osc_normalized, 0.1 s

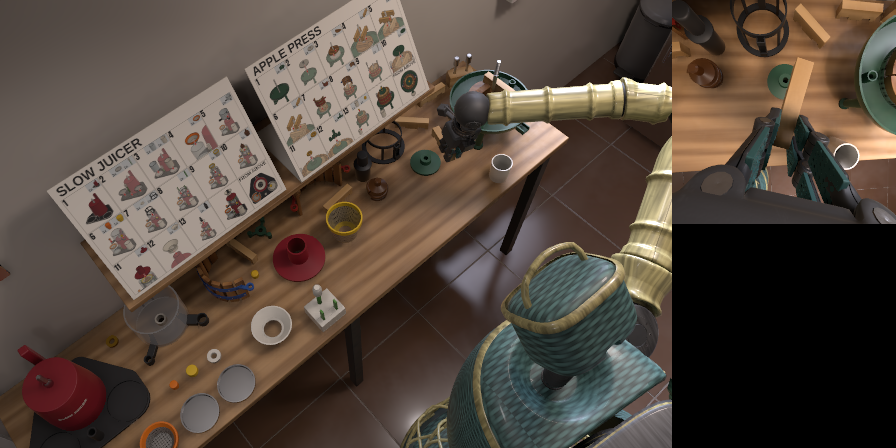R 696 -287 940, 24 -3 -97, -16 -99 -1, 19. Base. Camera -47 446 2323, 45 -22 -87, -52 -85 -5

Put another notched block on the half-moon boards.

[0.052, -0.137, 0.001, 0.000, -0.001, 0.026, 0.87, 0.000, 0.000, 0.000]
